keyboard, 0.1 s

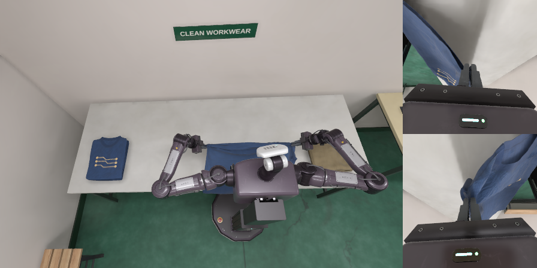R 562 1326 556, -57 81 13, -6 11 -99, 3. L -33 1325 548, 57 81 15, -10 -12 99, 3. Base. Camera 1554, -4 90 44, 100 4 0

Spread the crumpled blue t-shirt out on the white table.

R> x3 L> x3 B 13 0 0.0
